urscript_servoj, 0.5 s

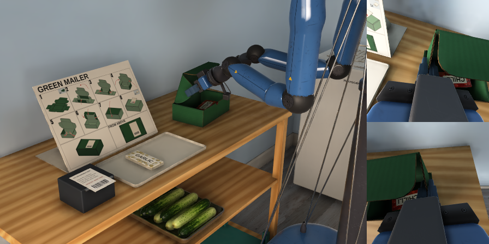R joints -25 0 102 -16 -51 19, 578 -41 134, 79 12 -60, 17 -99 2, 6. L joints -14 -8 110 -22 -53 27, 552 164 133, 80 11 -59, 13 -99 -1, 6. Torso joints 738. Base. Camera -524 1486 731, 59 -70 -39, -77 -64 0
servoj([-0.4282, -0.0049, 1.7816, -0.2824, -0.8839, 0.3239]) # right
rq_move(238) # right
servoj([-0.2498, -0.1410, 1.9182, -0.3878, -0.9166, 0.4680]) # left
rq_move(238) # left
set_torso([0.738])
set_base([0.000, 0.000, 0.0000])

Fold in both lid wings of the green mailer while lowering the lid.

servoj([-0.5339, -0.0843, 1.6525, -0.8358, -0.5968, 0.9689]) # right
rq_move(255) # right
servoj([-0.3465, -0.2186, 1.7829, -0.8835, -0.6448, 1.0348]) # left
rq_move(255) # left
set_base([0.000, 0.000, 0.0004])
